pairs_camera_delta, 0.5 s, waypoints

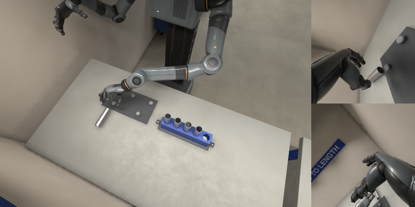R -357 -350 710, 52 82 -24, -85 50 -15, 96, tips 17 -13 122, 29 106 123, 6 107 125, -18 107 121. L -243 -9 899, -33 79 51, 94 33 10, 54, tips 17 -12 124, 27 -81 124, 6 -82 125, -13 -40 67. Base. Camera 906, -2 -42 -91

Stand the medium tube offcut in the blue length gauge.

R: position x=+0 y=+0 z=+0 | L: position x=-37 y=+17 z=+27 rotation rx=-6.1 ry=+8.8 rz=+6.1 grip=+1 thumb thumb_x=+0 thumb_y=+0 thumb_z=+0 index index_x=+0 index_y=+0 index_z=+0 middle middle_x=+0 middle_y=+0 middle_z=+0 ring ring_x=+0 ring_y=+0 ring_z=+0 | base forward=+0 left=+0 turn_left=+0.0
